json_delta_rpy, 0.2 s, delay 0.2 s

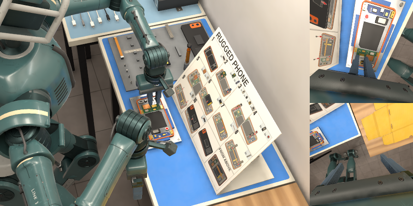R 300 -328 253, 0 0 -100, 0 -100 0, 110. L 410 57 43, 0 0 -100, -99 -15 0, 14. Base. Camera 233 -949 1360, 11 60 -79, 99 -14 2

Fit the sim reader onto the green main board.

{"left": {"position": {"x": -0.1, "y": -0.1, "z": -7.0}, "grip": 0.11}}
